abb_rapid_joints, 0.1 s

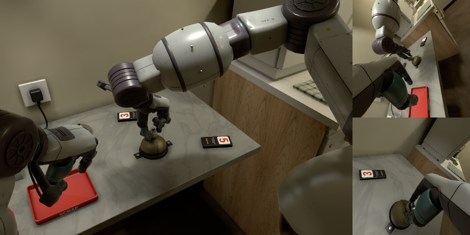R joints -25 138 54 105 85 -99 144, 741 -311 76, 2 1 -100, 2 -100 -1, 18, tips 22 31 154, 23 84 155, 9 54 93. L joints 95 27 -34 119 71 -94 -17, 671 7 187, 32 -1 -95, -16 99 -6, 19, tips 21 -31 153, 22 -85 155, 9 -54 93. Torso joints 290. Camera 243 200 640, 51 -64 -58, -77 -64 2
T_ROB_R: MoveAbsJ [-25.2,137.7,53.6,105.2,84.9,-99.0,144.4], vmax, fine, tool0;
T_ROB_R: g_MoveTo 17.6;
T_ROB_R: Set_thumb [21.5,31.0,153.6];
T_ROB_R: Set_index [22.6,84.0,154.8];
T_ROB_R: Set_middle [8.7,54.1,92.8];
T_ROB_L: MoveAbsJ [94.9,27.2,-34.1,119.4,70.8,-93.7,-16.9], vmax, fine, tool0;
T_ROB_L: g_MoveTo 18.6;
T_ROB_L: Set_thumb [21.0,-30.9,153.2];
T_ROB_L: Set_index [22.5,-85.2,154.7];
T_ROB_L: Set_middle [8.6,-54.5,92.9];
Set_torso [289.9];

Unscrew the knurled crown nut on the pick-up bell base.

T_ROB_R: MoveAbsJ [-26.5,141.8,53.2,97.6,96.5,-104.4,158.8], vmax, fine, tool0;
T_ROB_R: g_MoveTo 17.1;
T_ROB_R: Set_thumb [21.4,31.2,153.6];
T_ROB_R: Set_index [22.5,83.6,154.7];
T_ROB_R: Set_middle [8.6,53.8,92.9];
T_ROB_L: MoveAbsJ [95.1,27.1,-34.1,119.5,70.8,-93.8,-16.8], vmax, fine, tool0;
T_ROB_L: Set_thumb [21.1,-31.0,153.2];
T_ROB_L: Set_index [22.1,-85.0,155.1];
T_ROB_L: Set_middle [8.5,-54.7,93.0];
Set_torso [288.9];
